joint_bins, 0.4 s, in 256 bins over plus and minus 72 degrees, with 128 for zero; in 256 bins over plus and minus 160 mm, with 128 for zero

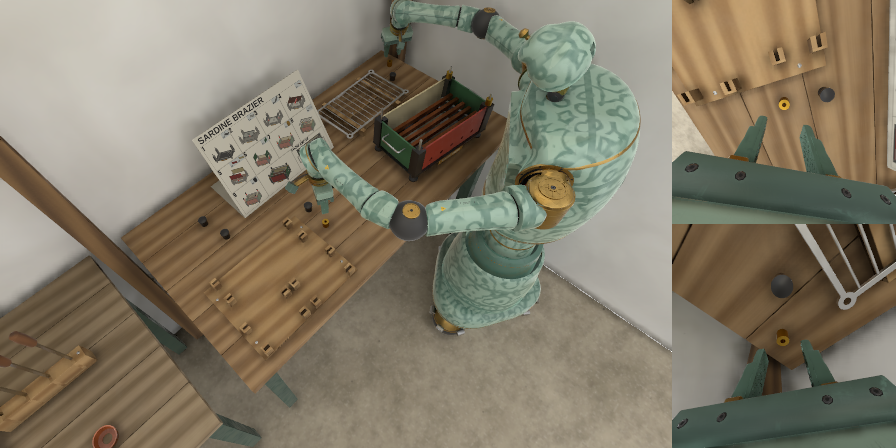R joints 81 63 -68 64 97 -98 -90, 564 -586 883, 14 -22 -97, 86 50 1, 44. L joints 99 27 -87 61 124 -112 -80, 635 222 930, 0 0 -100, 50 -87 0, 44. Torso joints 261. Base. Camera 395 858 1912, 16 -50 -85, -97 -25 -4

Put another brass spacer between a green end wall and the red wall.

128 128 128 128 128 128 128 102 112 125 130 123 110 145 117 102 128 128 128 128
